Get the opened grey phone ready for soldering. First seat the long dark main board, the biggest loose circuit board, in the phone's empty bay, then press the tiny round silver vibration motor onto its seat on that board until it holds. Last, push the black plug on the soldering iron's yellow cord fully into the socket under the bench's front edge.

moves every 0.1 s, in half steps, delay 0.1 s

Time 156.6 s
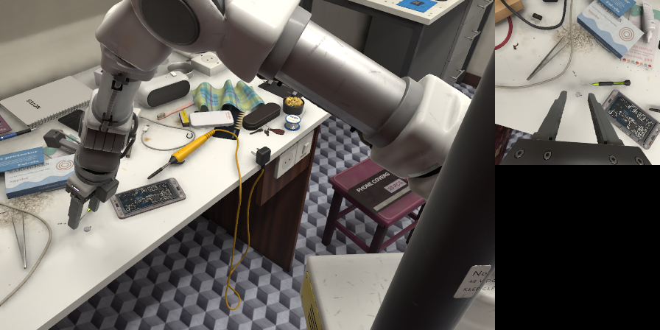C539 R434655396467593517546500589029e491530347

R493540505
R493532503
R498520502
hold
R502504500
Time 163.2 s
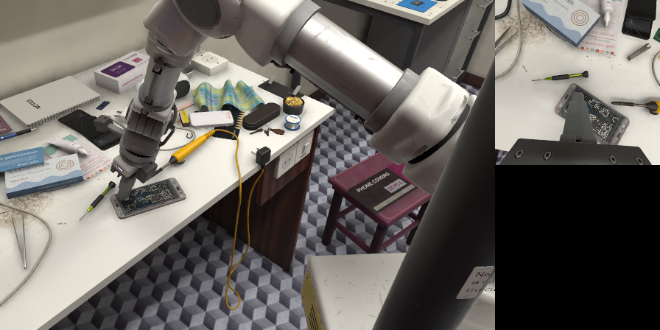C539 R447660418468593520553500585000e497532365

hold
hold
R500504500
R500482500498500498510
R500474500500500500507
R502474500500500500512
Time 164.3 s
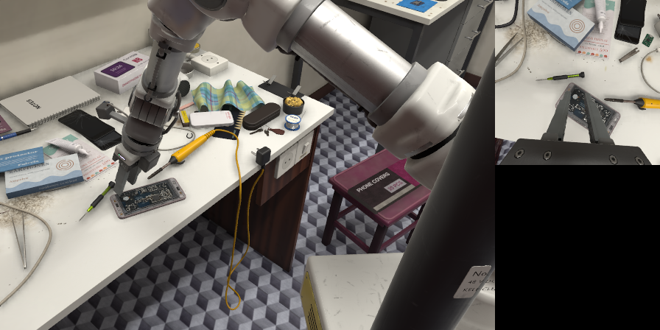C539 R451653419467592521554500584033e504524367

R542498515503502505500e576480579
R534500511501502504500e602492602
R536498512e613502605
R532490513503500505500e605506587
R533492511505500505510e584510560
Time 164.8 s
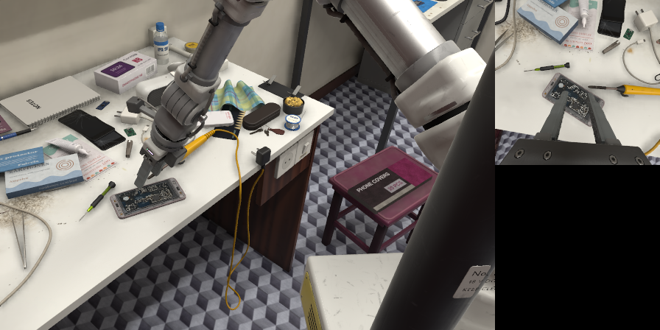C539 R461651423464590524555500583037e528522390

R551492521506502509500e600512559
R580492530506504511513e635520568
R598488538507504514500e660526565
R600488539509504516504e663530550
R602490541511504517500
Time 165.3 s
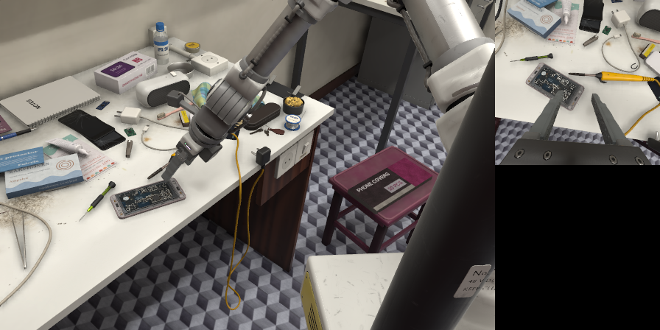C539 R479648430457585531557500582060e561526405

R602496541511504515500
R602502539511504515500
R602508539509504514500
R604508540511504515500
R602508539511504515500
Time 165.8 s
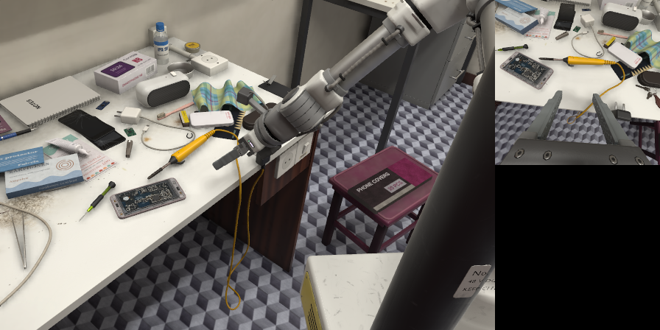C539 R505648440447575540561500579060e599539406

R601508537511504515500
R593508535510504512500
R576506530508502510500
R551504521505502507500
R529504510
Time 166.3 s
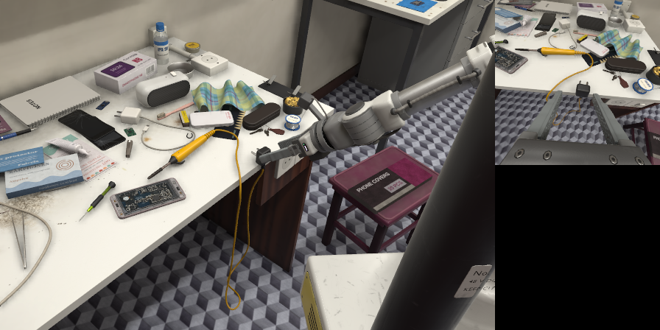C539 R527650449441565548563500578060e625552395

hold
R500500500
hold
hold
R491508502500504500500
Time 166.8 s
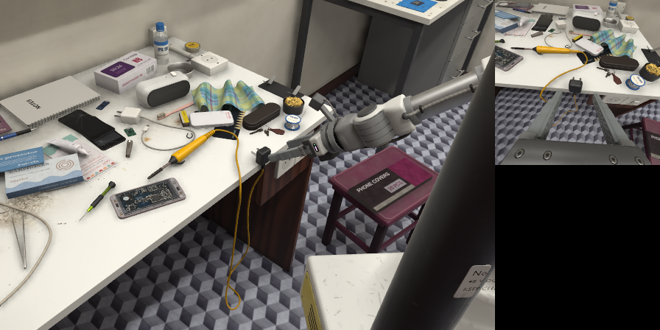C539 R529650450441565548563500577060e627553394

R480516506500510500500
R471524510500512500500
R469528514500510500500
R472528519500506500500
R478524520
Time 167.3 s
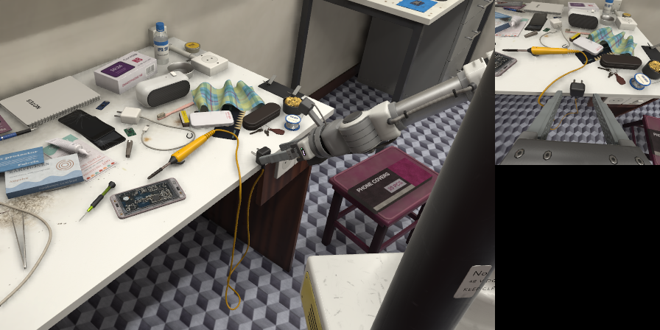C539 R524655452444565552569500573060e620559400

R485518515
R490514510
R494508507
hold
hold
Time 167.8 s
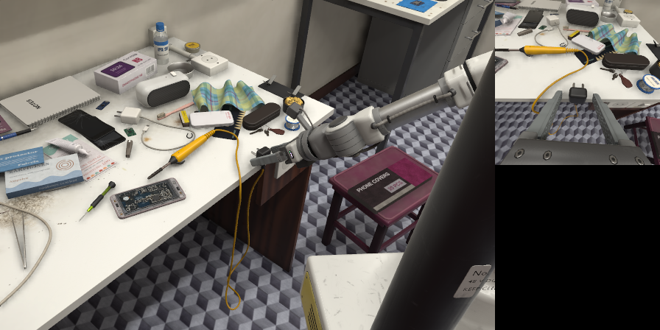C539 R520659455445565553569500572060e618562402

hold
R500500500500502500460
R500500500500502500460
R498500500500500500460
R500500500500500500460
hold
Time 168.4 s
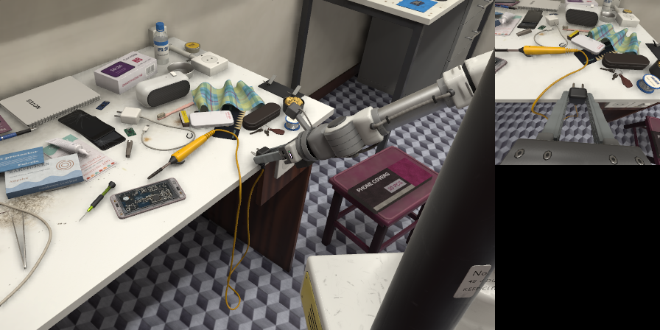C539 R520659455445565553569500572033e618562402

hold
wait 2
R505494495
R515490487
R534490474
R551496470502498500500
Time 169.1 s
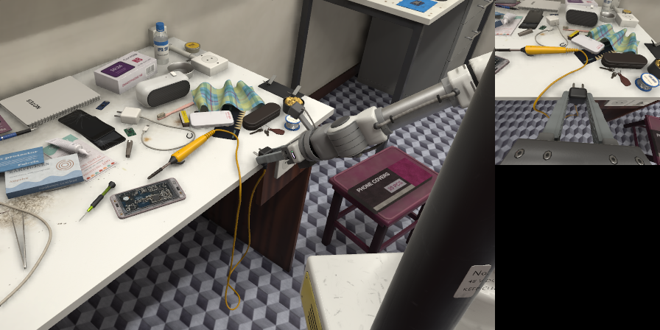C539 R524657453445565553570500572033e621561399

R561510480
R565530501500496500500
R561548533
R556558554500496500500
R554562566500494500500
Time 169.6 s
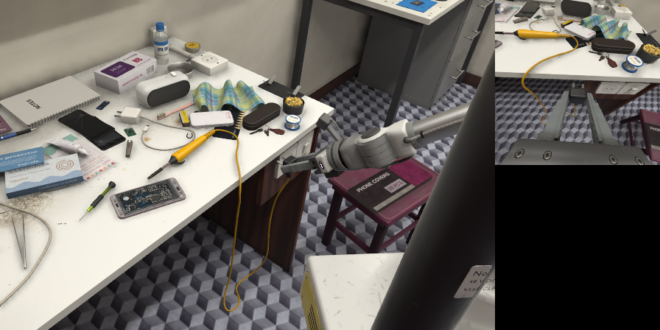C539 R539665456444564552568500574033e631569392

R555564570500494500500
R553564570500494500500
R549564569500496500500
R538560563500496498500
R526556554
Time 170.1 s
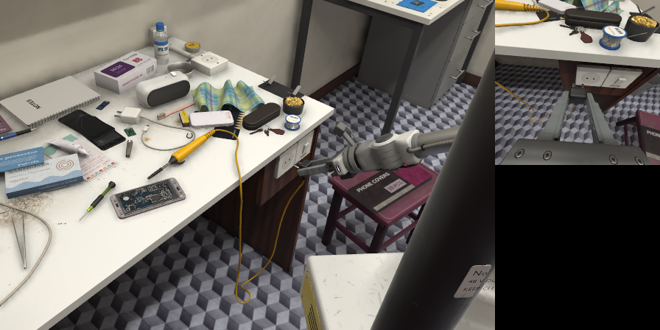C539 R551682474441564549564500577033e629586391

R511542537500498500500
R501528523
R498514510
hold
hold
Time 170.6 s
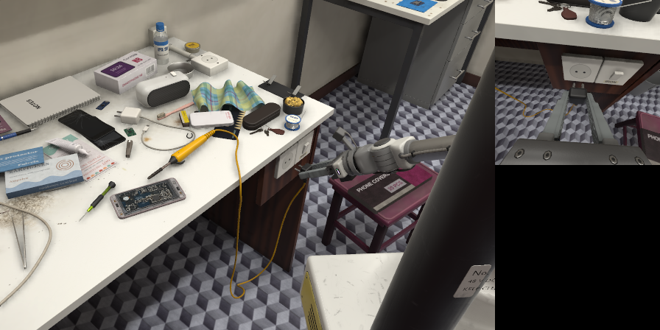C539 R552689479440564548563500578033e625593392

hold
hold
R492500509
R482502519
R475502523
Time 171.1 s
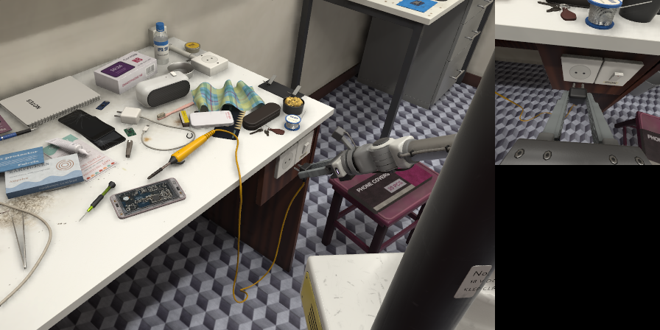C539 R551689481440564548563500578033e623593394

R473500523
R475498521
R478500520
R478500518
R474502519
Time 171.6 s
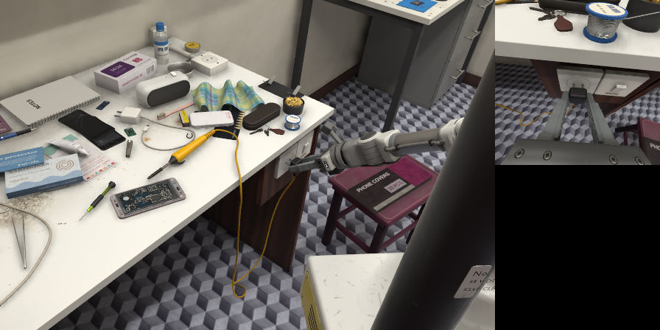C539 R545688486440564548563500578033e616594398

R473502521
R471502523
R469502524
R467502524
R471502523
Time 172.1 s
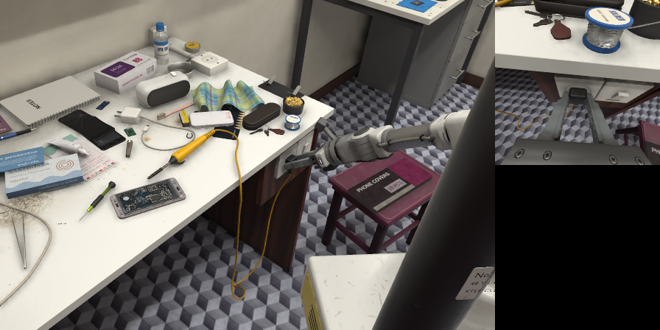C539 R543688488441565547563500578033e613593400

hold
hold
hold
hold
R478502516
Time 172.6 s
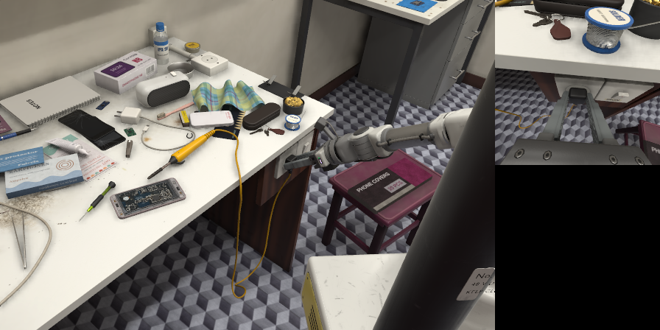C539 R543688488441566547563501578033e613593400

R486502509
R494502501
R501502496
R503502495
hold
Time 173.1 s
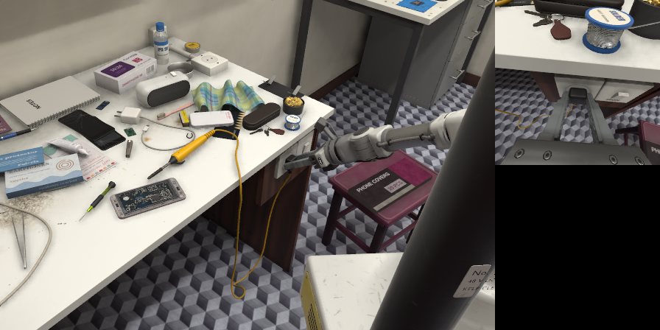C539 R543688488441565548563500578033e613593400

hold
R501502496
R498502498500500500523
hold
hold
